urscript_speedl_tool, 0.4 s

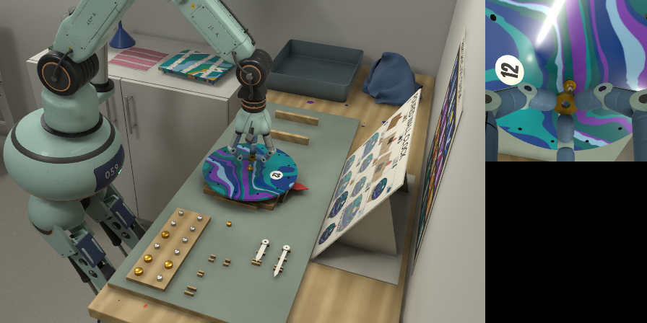R 37 747 1071, 1 100 0, -81 1 59, 19, tips 0 -19 133, 16 8 132, -14 7 132. Base. Camera 836, 1 58 82, 100 -2 0

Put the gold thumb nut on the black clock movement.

speedl(in_tool([0.010, 0.003, 0.001, 0.00, -0.01, -0.02]), a=5)
rq_move(247)
set_thumb([0.000, 0.000, 0.000])
set_index([0.000, 0.000, 0.000])
set_middle([0.000, 0.000, 0.000])
set_base([0.000, 0.000, 0.000])
